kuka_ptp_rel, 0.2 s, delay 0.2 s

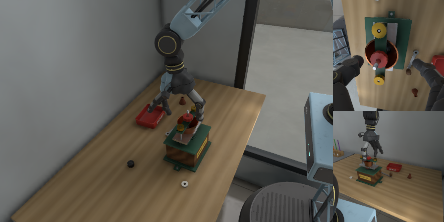R joints -11 22 0 113 3 52 16, 593 119 195, -14 2 -99, 98 -12 -14, 103, tips 0 -65 176, 30 124 157, 0 62 178, -30 122 160. Torso joints 481. Camera 366 763 767, 32 -70 -63, -93 -37 -6

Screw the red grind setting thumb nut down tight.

PTP_REL {A1 -0.90, A2 1.57, A3 0.26, A4 -2.49, A5 0.06, A6 0.91, A7 1.15}
GRIP(103.7)
